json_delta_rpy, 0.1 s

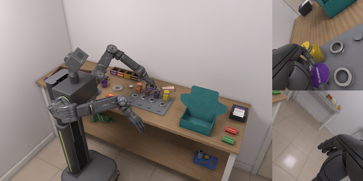R 575 -65 311, 0 0 -100, 100 0 0, 81, tips 13 -10 103, 18 89 104, 3 90 105, -11 90 102, -24 88 86. L 359 554 121, -1 0 -100, -95 -32 1, 25, tips 13 -13 91, 14 -66 92, 5 -37 54, -8 -35 48, -18 -34 44. Base. Camera 1113 -963 1348, -41 69 -59, 87 50 -2

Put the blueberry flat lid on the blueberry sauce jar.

{"right": {"position": {"x": 0.3, "y": 0.3, "z": -0.1}}, "left": {"position": {"x": 5.7, "y": 11.3, "z": 0.6}, "rotation": {"roll": 0.2, "pitch": 0.0, "yaw": 0.4}, "grip": 0.13}}
